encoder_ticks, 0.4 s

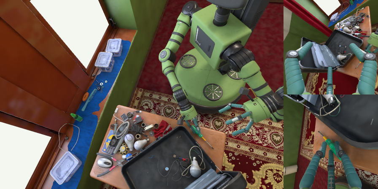R joints 61 -19 -79 65 -110 40 8, 392 370 26, 1 83 -55, 91 -23 -34, 25. L joints -17 60 85 130 -85 88 -14, 350 439 332, 93 -13 -35, -25 -91 -33, 102. Torso joints 213. Camera 624 505 1042, -5 -44 -89, -88 44 -17
2746,1835,1146,2786,797,2504,2139,25,1858,2735,3010,3522,1077,3051,1894,102,213

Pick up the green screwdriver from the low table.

2757,1838,1151,2797,797,2516,2153,0,1851,2737,2997,3513,1089,3061,1860,96,213
